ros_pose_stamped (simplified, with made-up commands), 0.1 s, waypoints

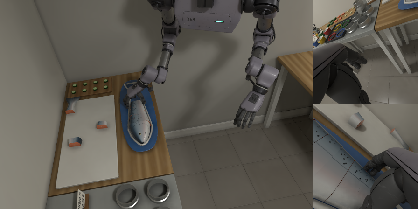R 169 -369 34, -4 0 -100, 52 -86 -1, 88, tips 15 -5 125, 25 98 126, 5 99 126, -11 40 64, -27 38 57. L 219 235 149, 0 0 -100, -90 44 0, 96, tips 15 12 123, 26 -105 124, 5 -106 125, -16 -106 122, -40 -102 103. Base. Camera 1115 200 1027, -67 -31 -68, -35 93 -8
right_pose: {position: {x: 0.1689, y: -0.3688, z: 0.0339}, orientation: {x: -0.963, y: -0.269, z: 0.018, w: 0.003}}
right_gripper: {position: 0.0880}
right_thumb: {thumb_x: 0.0153, thumb_y: -0.0048, thumb_z: 0.1247}
right_index: {index_x: 0.0252, index_y: 0.0979, index_z: 0.1256}
right_middle: {middle_x: 0.0050, middle_y: 0.0986, middle_z: 0.1257}
right_ring: {ring_x: -0.0114, ring_y: 0.0400, ring_z: 0.0635}
right_little: {little_x: -0.0272, little_y: 0.0379, little_z: 0.0573}
left_pose: {position: {x: 0.2193, y: 0.2350, z: 0.1494}, orientation: {x: -0.531, y: 0.847, z: 0.000, w: 0.000}}
left_gripper: {position: 0.0960}
left_thumb: {thumb_x: 0.0150, thumb_y: 0.0120, thumb_z: 0.1231}
left_index: {index_x: 0.0259, index_y: -0.1054, index_z: 0.1244}
left_middle: {middle_x: 0.0050, middle_y: -0.1062, middle_z: 0.1253}
left_ring: {ring_x: -0.0161, ring_y: -0.1063, ring_z: 0.1217}
left_little: {little_x: -0.0397, little_y: -0.1020, little_z: 0.1032}
base: {forward: 0.0000, left: 0.0000, turn_left: 0.000}

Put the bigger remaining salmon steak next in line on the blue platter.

right_pose: {position: {x: 0.1689, y: -0.3688, z: 0.0739}, orientation: {x: -0.963, y: -0.269, z: 0.018, w: 0.003}}
right_gripper: {position: 0.0874}
right_thumb: {thumb_x: 0.0153, thumb_y: -0.0049, thumb_z: 0.1247}
right_index: {index_x: 0.0255, index_y: 0.0990, index_z: 0.1256}
right_middle: {middle_x: 0.0050, middle_y: 0.0976, middle_z: 0.1257}
right_ring: {ring_x: -0.0114, ring_y: 0.0402, ring_z: 0.0658}
right_little: {little_x: -0.0274, little_y: 0.0376, little_z: 0.0585}
left_pose: {position: {x: 0.2191, y: 0.2343, z: 0.1492}, orientation: {x: -0.531, y: 0.847, z: 0.000, w: 0.000}}
base: {forward: 0.0002, left: 0.0001, turn_left: 0.000}
